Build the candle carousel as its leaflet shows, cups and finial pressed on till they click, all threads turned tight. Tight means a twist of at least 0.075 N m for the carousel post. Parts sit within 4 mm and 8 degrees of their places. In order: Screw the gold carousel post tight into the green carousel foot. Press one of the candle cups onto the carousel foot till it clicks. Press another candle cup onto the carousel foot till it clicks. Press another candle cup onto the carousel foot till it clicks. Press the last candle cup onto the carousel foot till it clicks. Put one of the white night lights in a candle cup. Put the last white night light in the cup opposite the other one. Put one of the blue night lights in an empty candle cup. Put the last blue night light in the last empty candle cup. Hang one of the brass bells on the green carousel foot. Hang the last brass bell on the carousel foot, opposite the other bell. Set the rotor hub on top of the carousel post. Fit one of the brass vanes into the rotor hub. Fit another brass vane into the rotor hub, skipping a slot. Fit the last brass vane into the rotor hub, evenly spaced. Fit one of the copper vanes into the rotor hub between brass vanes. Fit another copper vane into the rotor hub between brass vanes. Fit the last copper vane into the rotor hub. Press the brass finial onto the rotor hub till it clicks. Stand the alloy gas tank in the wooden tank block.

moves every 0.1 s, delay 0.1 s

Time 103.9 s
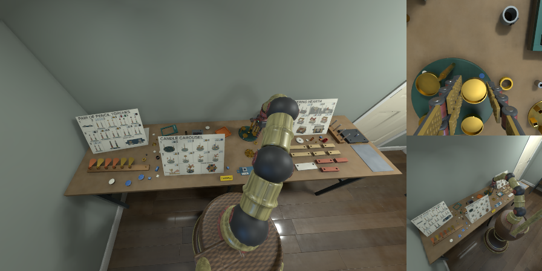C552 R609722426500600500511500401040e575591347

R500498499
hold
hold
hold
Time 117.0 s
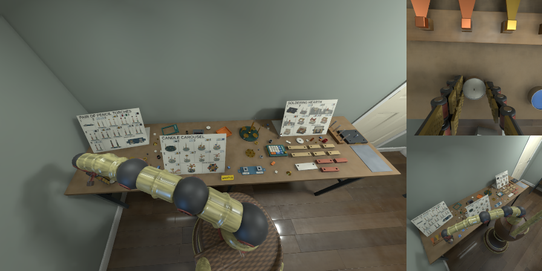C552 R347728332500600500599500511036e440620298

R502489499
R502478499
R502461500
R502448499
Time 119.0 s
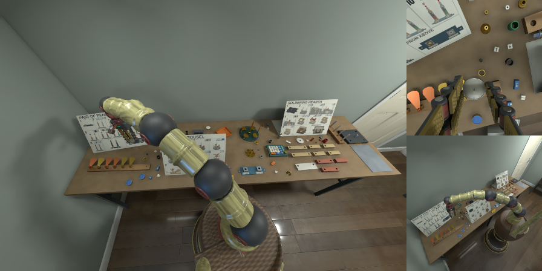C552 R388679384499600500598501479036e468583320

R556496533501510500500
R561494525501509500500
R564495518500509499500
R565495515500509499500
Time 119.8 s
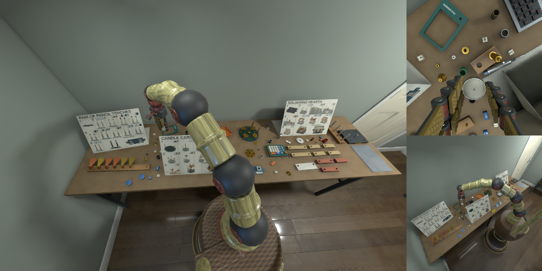C552 R436678406499600500589501454036e494568326

R566496514500509500500
R565496514500509500500
R565497514500509499500
R565496514500509499500
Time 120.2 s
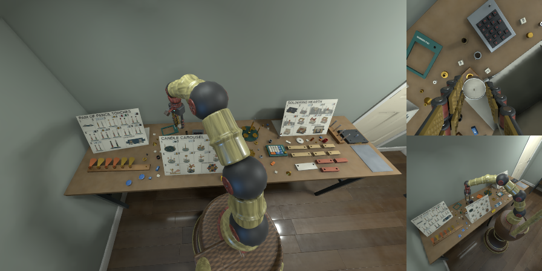C552 R463677412499600500582501442036e507562327

R565496515500509499500
R565497514500509499500
R565497514500509499500
R566496514500509499500
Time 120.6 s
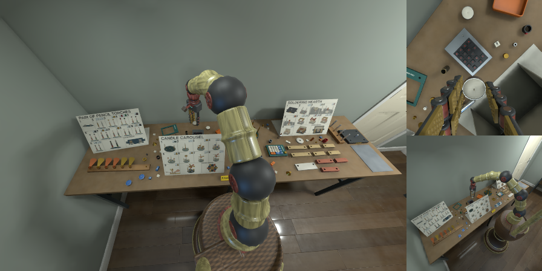C552 R490676418499600500573501432036e519559328

R566497515500509499500
R565497515500509499500
R564497514500509499500
R564496514501509499500
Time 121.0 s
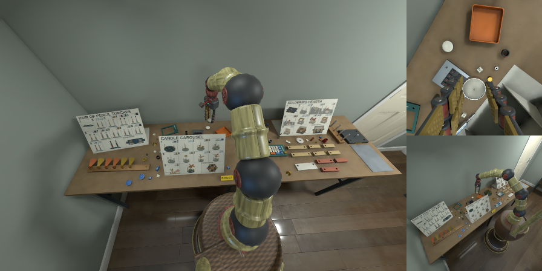C552 R517676425499600500564500423036e530560331

R564497514501509499500
R564497514500509499500
R564497515500509500500
R564497514500509500500
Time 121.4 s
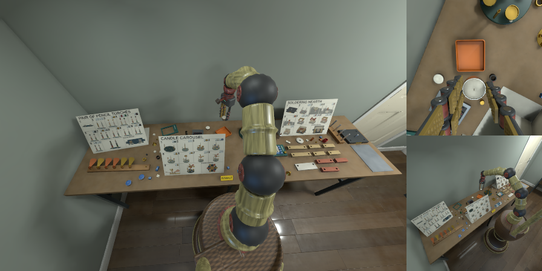C552 R544675431499600500553500415036e541562335

R564497514501509499500
R563496514501509499500
R562496513500509499500
R563497514500509499500
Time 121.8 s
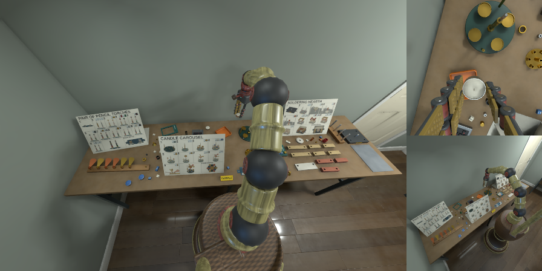C552 R570675437499600500542501409036e553568340

R563498514501509499500
R562501513501509499500
R556514511501510499500
R546531510500510499500
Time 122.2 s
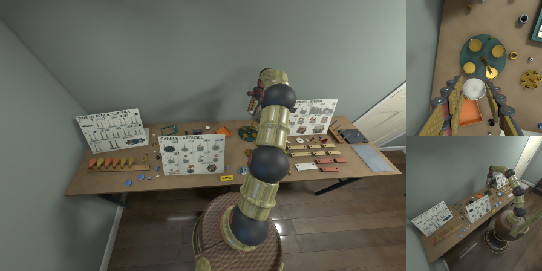C552 R597674443499600500529500404036e566578346

R527549506500508499500
R510558502501506499500
R500557499501505498500
R498549497501504499500
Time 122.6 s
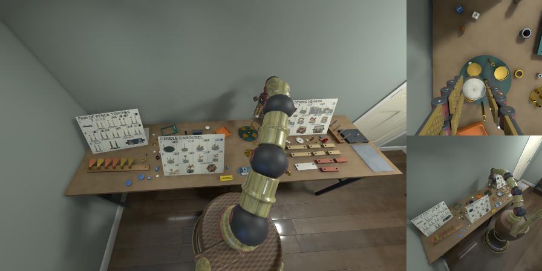C552 R610693446499600499517499402036e573593352

R498537498501503500500
R498528498501502500500
R499517499501502500500
R498512498
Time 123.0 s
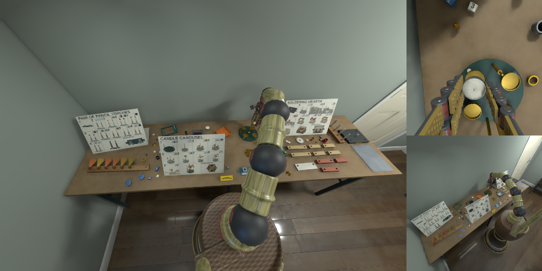C552 R610710446499600500513500401036e575601355

R499505499
R499503498
hold
hold
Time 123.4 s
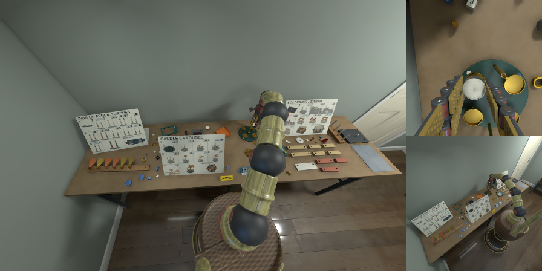C552 R610715446499600500511500401036e575603356

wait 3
R498498498
R497498498
R497498498
Re498510501
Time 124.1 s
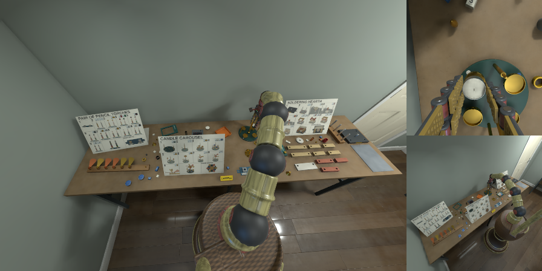C552 R610715446499600500511500401036e575603356

hold
hold
R499501498500500501500
R499505497500500503500
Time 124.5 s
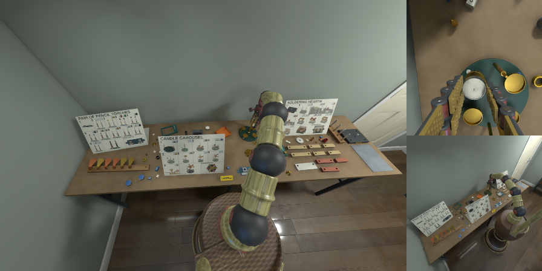C552 R609715446499600500512500401036e575603356

R500507497500500504500
R500505498501500505500
R499503498
R499502497500500502500
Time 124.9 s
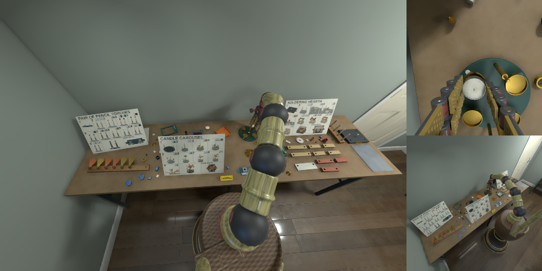C552 R610718446494600500512501401036e577606356

hold
hold
hold
R499499499
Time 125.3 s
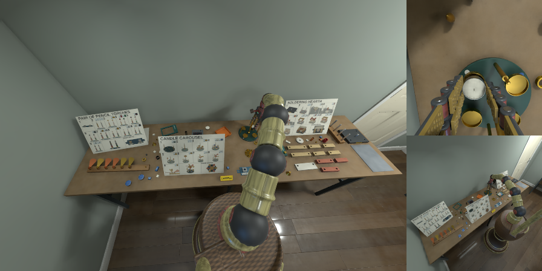C552 R609719445492600500511501401036e578607356

R500500499
R500500499
hold
hold
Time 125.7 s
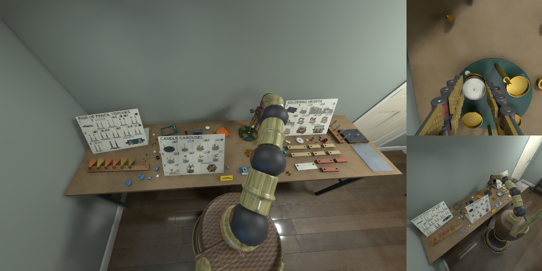C552 R610720446492600500511501401036e578607356

hold
R499498498501500500500
hold
R499500498
R499501499
R499503499
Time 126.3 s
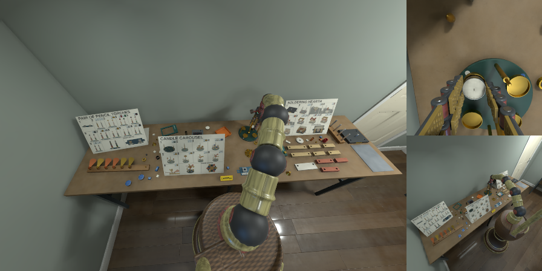C552 R610720446492600501511502401036e578607356

R499503499
R499503498
R499503498
hold
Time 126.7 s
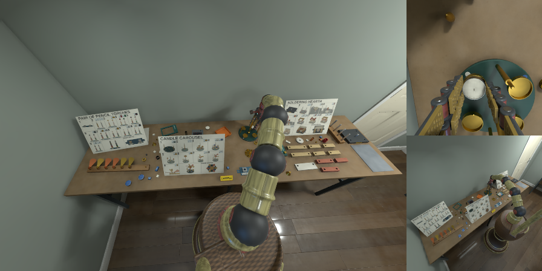C552 R610722446492600501511502401036e578608357

R499498498
hold
hold
hold
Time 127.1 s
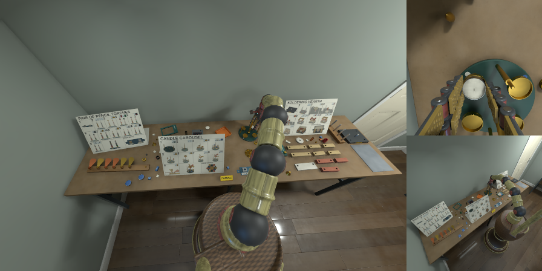C552 R609722446492600501511502401036e578608357

hold
hold
R499498498500500500512
hold
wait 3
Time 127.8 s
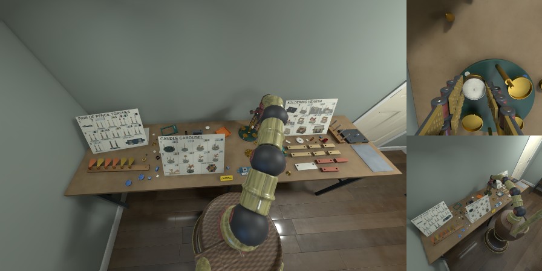C552 R609722446492600501512502401037e578608357

hold
hold
hold
R500493498
R500485498
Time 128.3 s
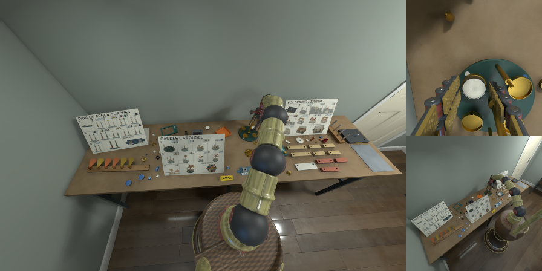C552 R609722446492600501512502401048e578608357

R500471499
R499455499
R499442499
R499434499
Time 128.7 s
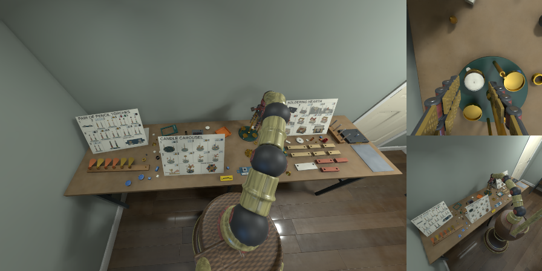C552 R609711445492600501512502401048e577602354

R499432499
R499431499
R490439500500497500508
R473454502500489500500
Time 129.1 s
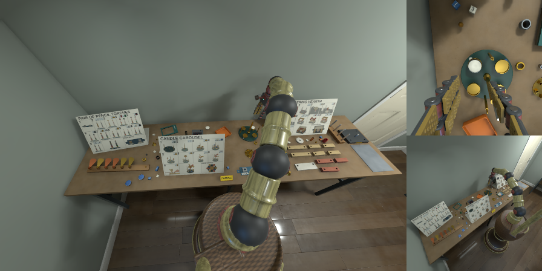C552 R609685446492600501511502401048e575589350

R454478504500481499500
R443501506500476499500
R438516507500474499500
R438522506500473499500
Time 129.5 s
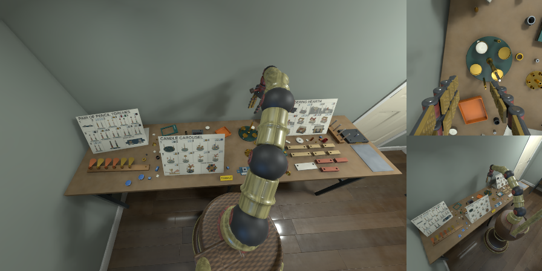C552 R593674448494600501534503406056e566582350

R438521506501473499500
R438520505502474499500
R438521505501474499500
R438521506501473500500
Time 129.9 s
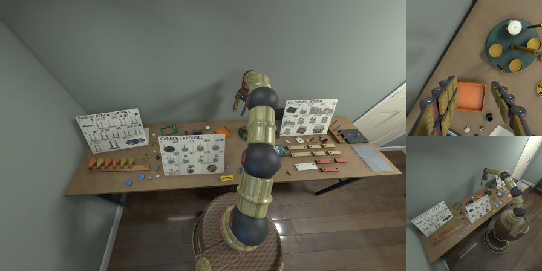C552 R568684451496600499568502426056e554583352

R437521507501473500500
R437521506501474500500
R438522506501474499500
R439521506502474499500
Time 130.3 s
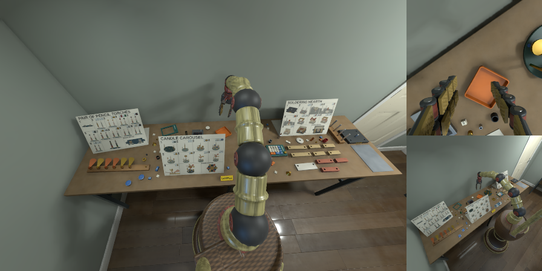C552 R542694455498600498591501458056e541588356

R441521506502474499500
R448520505501476500500
R459520504501481500500
R475521501501486500500
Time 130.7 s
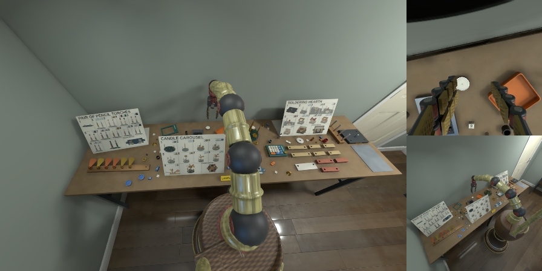C552 R518703458500600499600500494056e529597360

R487519499501491501500
R496514499501495501500
R499509499501497501500
R500505499
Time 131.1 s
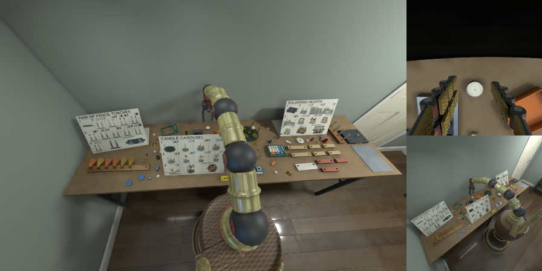C552 R511712459500600500600500509056e525603362

R500503499500499500500
hold
hold
hold
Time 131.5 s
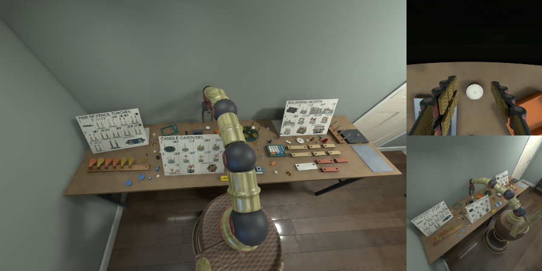C552 R511714459500600500599500511056e524604362

hold
R500498498
hold
R501499498
hold
R500498498
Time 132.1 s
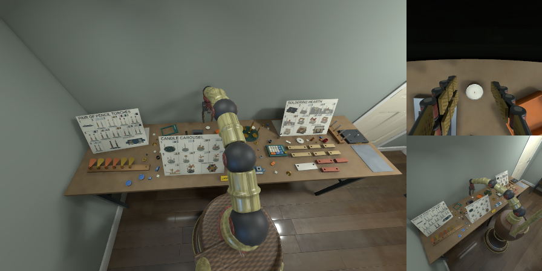C552 R511714459500600500599500511056e525604362

hold
hold
R501501492501498500500
R501505486501496500500
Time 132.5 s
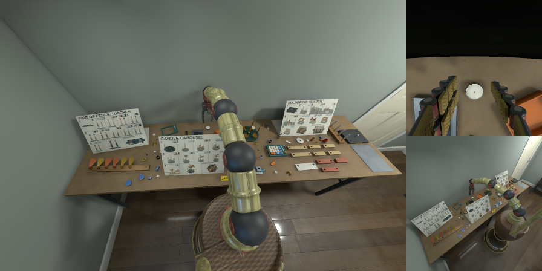C552 R511714459500600500599500511056e525604362

R502510480500494500500
R501513479500494500500
R501515484500496500500
R500512492
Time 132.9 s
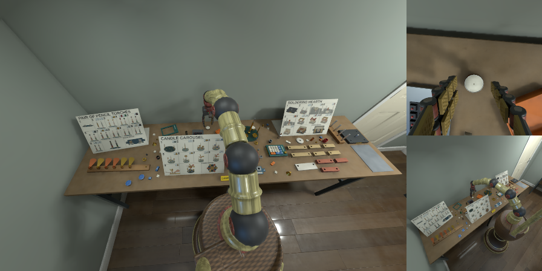C552 R511719452500600501598500519056e525600360

R500509498
R500505499
hold
hold
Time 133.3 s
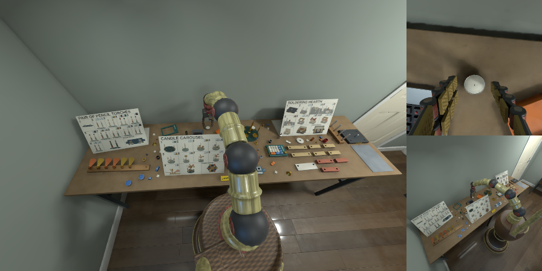C552 R511723451500600500598500519056e525601359

hold
hold
R500503499
R500507500
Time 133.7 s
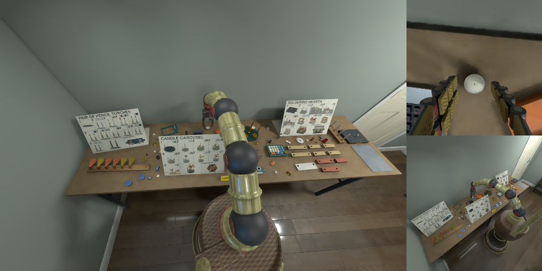C552 R511723451500600500598500519056e525601360

R500510499
R500508499500499500500
R500506499
R500502499500500500475
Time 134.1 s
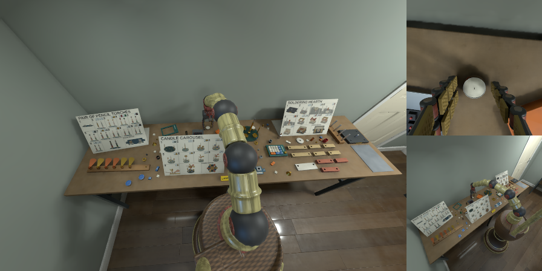C552 R511728451500600500598500520056e524604361

hold
hold
hold
hold
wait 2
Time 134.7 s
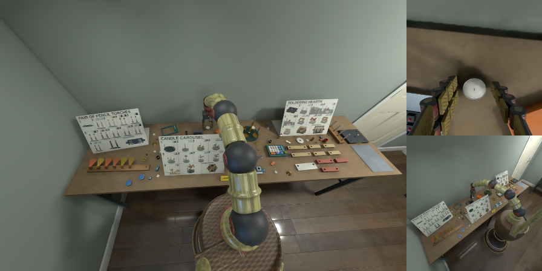C552 R511728451500600500598500520056e524605361

hold
hold
hold
hold
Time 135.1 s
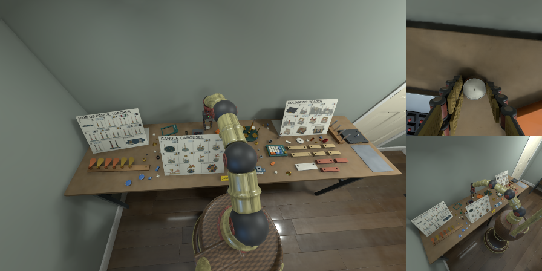C552 R511728451500600500598500520037e524605361

hold
R500497499
R500489499
R500478499
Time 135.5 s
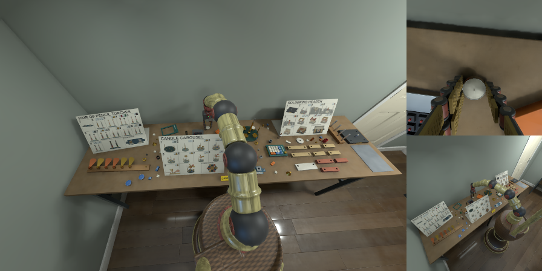C552 R511728451500600500598500520036e524605361

R500461499
R503450497500499500500
R516447494500493500500
R532454489499485500500
